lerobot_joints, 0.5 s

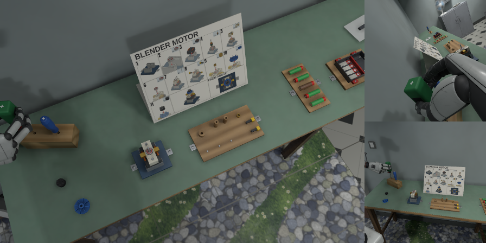R joints -46 62 48 144 -106 40, 786 358 1047, 90 -14 -41, -16 -99 -2, 35, tips 20 39 176, 34 95 179, 9 96 178, -14 61 79, -31 59 72. Torso joints 527. Base. Camera 302 -98 1928, 39 -7 -92, -17 -99 0
{"j1.pos": -46.0, "j2.pos": 62.0, "j3.pos": 48.4, "j4.pos": 143.7, "j5.pos": -105.6, "j6.pos": 39.6, "grip.pos": 26, "thumb_x.pos": 20.0, "thumb_y.pos": 38.9, "thumb_z.pos": 175.9, "index_x.pos": 33.6, "index_y.pos": 94.7, "index_z.pos": 178.7, "middle_x.pos": 9.1, "middle_y.pos": 96.0, "middle_z.pos": 178.1, "ring_x.pos": -14.3, "ring_y.pos": 60.7, "ring_z.pos": 79.3, "little_x.pos": -31.0, "little_y.pos": 59.3, "little_z.pos": 72.2, "t1.pos": 526.6, "forward.pos": 0.0, "left.pos": 0.0, "turn_left.pos": 0.0}

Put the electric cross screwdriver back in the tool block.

{"j1.pos": -46.0, "j2.pos": 62.9, "j3.pos": 47.9, "j4.pos": 143.5, "j5.pos": -105.4, "j6.pos": 39.9, "grip.pos": 15, "thumb_x.pos": 25.5, "thumb_y.pos": 80.8, "thumb_z.pos": 160.0, "index_x.pos": 30.4, "index_y.pos": 70.1, "index_z.pos": 170.7, "middle_x.pos": 8.2, "middle_y.pos": 74.7, "middle_z.pos": 169.9, "ring_x.pos": -14.8, "ring_y.pos": 60.5, "ring_z.pos": 79.4, "little_x.pos": -30.4, "little_y.pos": 59.2, "little_z.pos": 72.3, "t1.pos": 526.7, "forward.pos": 0.0, "left.pos": -0.2, "turn_left.pos": 0.0}
